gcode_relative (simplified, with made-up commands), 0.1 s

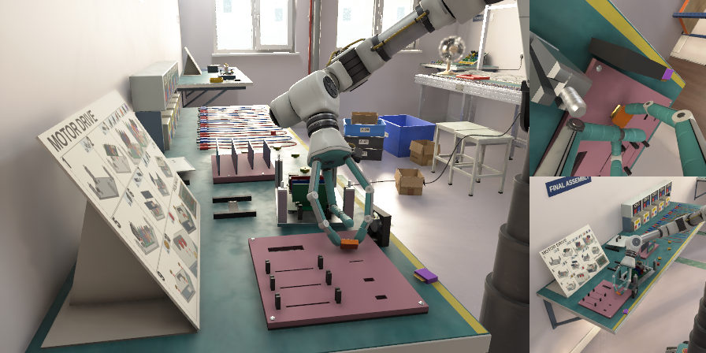R 481 33 28, 5 65 -76, 13 75 65, 36, tips 0 34 176, 16 9 200, -19 9 200. Base. Camera 799 614 361, -27 -91 -32, -96 29 -1

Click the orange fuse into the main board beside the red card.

G91 G1 X0.5 Y-0.5 Z-0.6 A-0.1 B-0.2 C0.0 S20.7
